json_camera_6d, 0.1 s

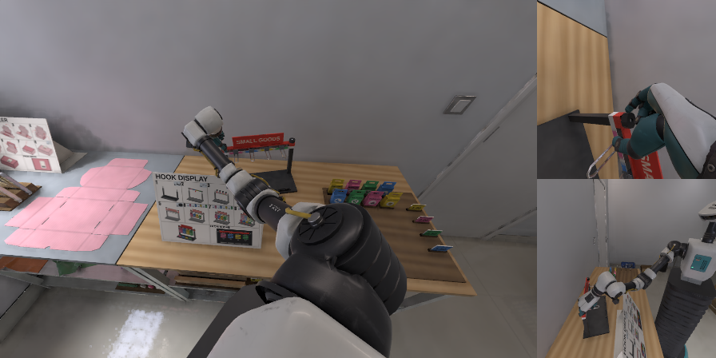R -211 -141 811, 33 48 81, -67 -49 56, 28, tips 15 19 124, 14 80 125, 6 44 74, -10 40 66, -22 39 60. Base. Head -56 46. Camera 733, 0 -69 -72
{"arm": {"position": [-0.211, -0.141, 0.811], "rotation": [-0.671, 0.724, -0.162, -0.666, -0.492, 0.562], "gripper": 0.028, "thumb": [0.015, 0.019, 0.124], "index": [0.014, 0.080, 0.125], "middle": [0.006, 0.044, 0.074], "ring": [-0.010, 0.040, 0.066], "little": [-0.022, 0.039, 0.060]}, "base": [0.000, 0.000, 0.000], "head": [-0.970, 0.802]}

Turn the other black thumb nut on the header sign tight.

{"arm": {"position": [-0.213, -0.145, 0.814], "rotation": [-0.672, 0.723, -0.160, -0.665, -0.494, 0.560], "gripper": 0.026, "thumb": [0.015, 0.018, 0.124], "index": [0.015, 0.074, 0.125], "middle": [0.006, 0.044, 0.074], "ring": [-0.010, 0.041, 0.066], "little": [-0.021, 0.039, 0.060]}, "base": [0.000, 0.000, 0.000], "head": [-0.968, 0.801]}
